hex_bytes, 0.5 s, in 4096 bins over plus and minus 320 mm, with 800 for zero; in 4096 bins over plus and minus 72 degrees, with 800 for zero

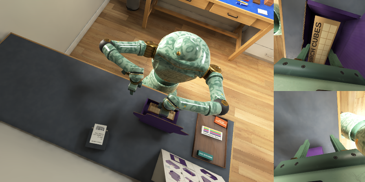R 70 859 378, 1 100 -1, 37 0 93, 70. L 258 874 227, 1 100 0, -36 1 -93, 59. Base. Camera 1780, 10 92 38, 99 -10 0

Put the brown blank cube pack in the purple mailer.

8008008008008008005C27FF80691180080080E810800800800
